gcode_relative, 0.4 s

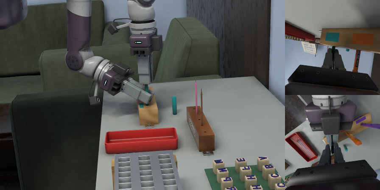R 436 -105 119, 0 0 -100, 50 87 0, 15. L 436 -104 69, 71 -55 -43, 61 79 0, 9. Base. Camera 165 -1286 466, 20 93 -31, 97 -23 -6

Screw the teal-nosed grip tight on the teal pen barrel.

T1 G91 G1 X-0.6 Y0.2 Z0.1 A0.0 B0.0 C0.0 S0.0
T2 G91 G1 X0.0 Y0.0 Z0.0 A0.0 B0.0 C0.0 S0.0
